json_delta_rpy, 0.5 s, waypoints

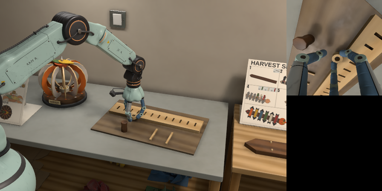R 523 -333 43, 1 0 -100, 99 -12 1, 36, tips 0 -31 146, 22 12 148, -19 10 149. Base. Camera -774 -700 831, 86 22 -45, 26 -97 3

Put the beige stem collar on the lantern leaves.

{"arm": {"position": {"x": 19.8, "y": 59.9, "z": 53.0}, "rotation": {"roll": -0.1, "pitch": -0.2, "yaw": 12.9}, "grip": 0.23, "thumb": {"thumb_x": 0.0, "thumb_y": -0.6, "thumb_z": 0.0}, "index": {"index_x": -2.5, "index_y": -0.6, "index_z": -0.4}, "middle": {"middle_x": 2.0, "middle_y": -1.0, "middle_z": 0.0}}, "base": {"forward": 0.0, "left": -0.1, "turn_left": 0.0}}
